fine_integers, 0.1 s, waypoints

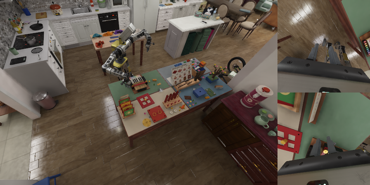R 376 -498 170, 0 0 -100, -100 4 0, 21. L 350 270 282, 0 1 -100, 1 -100 -1, 34. Base. Camera 936 -1360 1407, -24 55 -80, 90 44 3
37641,-49820,17017,-21718,22673,-49,2093,35021,27033,28175,-31307,-91,-66,3429,0,0,0

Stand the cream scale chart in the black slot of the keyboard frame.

38135,-52679,15807,-19358,24718,-49,2093,34922,27102,28197,-31372,142,-112,3429,-1,-2,2
